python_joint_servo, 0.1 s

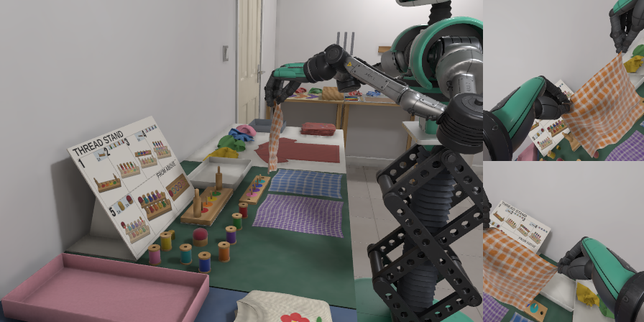R joints 65 35 -65 126 17 -78 74, 491 21 334, 41 28 -87, 89 10 45, 0, tips 13 42 125, 21 49 125, 4 47 126, -13 47 122, -28 49 109. L joints 4 66 6 135 51 -50 26, 479 230 335, 44 -16 -88, -83 30 -47, 0, tips 16 -43 125, 21 -54 126, 3 -47 126, -13 -47 122, -27 -49 109. Torso joints 303. Base. Camera 331 1307 496, 21 -93 -30, -97 -22 1
right.servo_j([1.133, 0.603, -1.132, 2.202, 0.298, -1.355, 1.300])
right.gripper.move(0.000)
right.move_thumb(0.013, 0.042, 0.125)
right.move_index(0.021, 0.049, 0.125)
right.move_middle(0.004, 0.047, 0.126)
right.move_ring(-0.013, 0.047, 0.122)
right.move_little(-0.028, 0.049, 0.109)
left.servo_j([0.074, 1.151, 0.097, 2.353, 0.890, -0.870, 0.453])
left.gripper.move(0.000)
left.move_thumb(0.016, -0.043, 0.125)
left.move_index(0.021, -0.054, 0.126)
left.move_middle(0.003, -0.047, 0.126)
left.move_ring(-0.013, -0.047, 0.122)
left.move_little(-0.027, -0.049, 0.109)
torso.move(0.303)
base.move(0.000, 0.000, 0.000)

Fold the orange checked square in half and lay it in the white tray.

right.servo_j([1.133, 0.607, -1.130, 2.204, 0.301, -1.353, 1.299])
right.move_thumb(0.017, 0.064, 0.117)
right.move_index(0.020, 0.037, 0.120)
right.move_middle(0.005, 0.041, 0.123)
left.servo_j([0.081, 1.150, 0.089, 2.353, 0.885, -0.872, 0.457])
left.move_thumb(0.017, -0.061, 0.117)
left.move_index(0.020, -0.043, 0.122)
left.move_middle(0.005, -0.041, 0.122)
